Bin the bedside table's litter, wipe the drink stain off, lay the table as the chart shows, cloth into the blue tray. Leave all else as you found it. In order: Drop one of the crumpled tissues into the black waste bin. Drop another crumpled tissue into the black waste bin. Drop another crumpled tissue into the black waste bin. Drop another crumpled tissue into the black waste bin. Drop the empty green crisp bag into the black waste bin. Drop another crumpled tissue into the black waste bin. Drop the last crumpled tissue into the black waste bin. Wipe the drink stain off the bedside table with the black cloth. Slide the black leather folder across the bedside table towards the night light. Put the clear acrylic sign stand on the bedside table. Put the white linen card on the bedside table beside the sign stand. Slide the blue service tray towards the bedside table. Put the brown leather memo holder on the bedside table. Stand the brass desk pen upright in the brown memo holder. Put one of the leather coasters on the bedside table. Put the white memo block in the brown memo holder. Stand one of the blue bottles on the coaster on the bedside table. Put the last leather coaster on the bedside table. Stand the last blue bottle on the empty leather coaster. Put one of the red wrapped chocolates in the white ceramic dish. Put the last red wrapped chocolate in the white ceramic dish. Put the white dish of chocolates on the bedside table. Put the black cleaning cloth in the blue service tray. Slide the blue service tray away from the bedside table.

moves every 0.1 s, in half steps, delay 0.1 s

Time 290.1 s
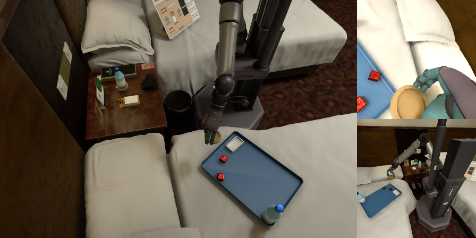C554 R533710384500600498456498410069t515503624i524587625m506587625r490543556l478542551e552606481

R366498560500528500500
R366502560500528502500
R367506558500526502500
R369510558500526502500
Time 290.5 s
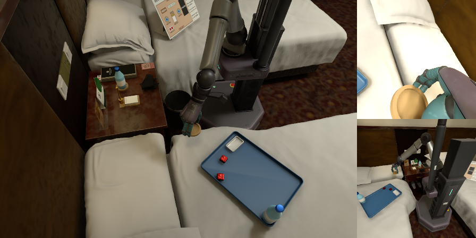C554 R513710393500600498444498417069t515503624i524587625m506587625r490543556l478542551e546605486

R369514558500526500500e450518515
R369518558500526500500e446522514
R369522558500526500500
R371526559500524502500
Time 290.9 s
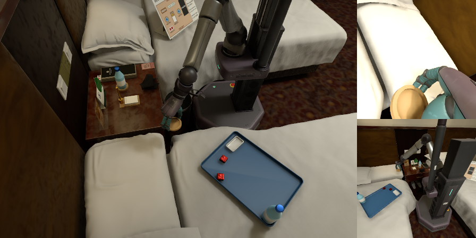C554 R488713403499600499431499428069t515503624i524587625m506587625r490543556l478542551e539608489

R371530557500524502500
R371534557500524502500
R371540559500524500500
R373542557500522500500
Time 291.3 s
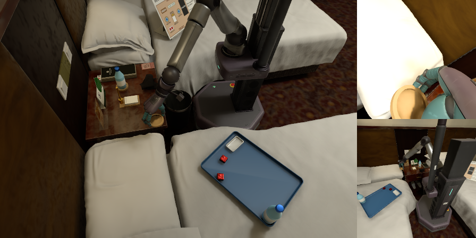C554 R467718412499600499421498438069t515503624i524587625m506587625r490543556l478542551e530613490

R373544557500522502500
R375544556500522502500
R375544556500522502500
R375546557500522500500
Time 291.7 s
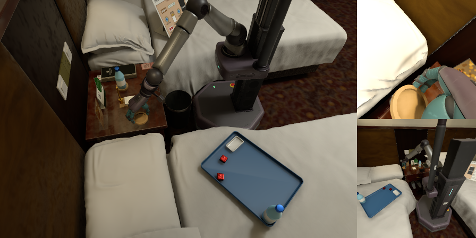C554 R445726421499600499414498449069t515503624i524587625m506587625r490543556l478542551e519622491

R382550555502520500500e434582516
R395560549500518502500
R422564534500514502500
R455566520
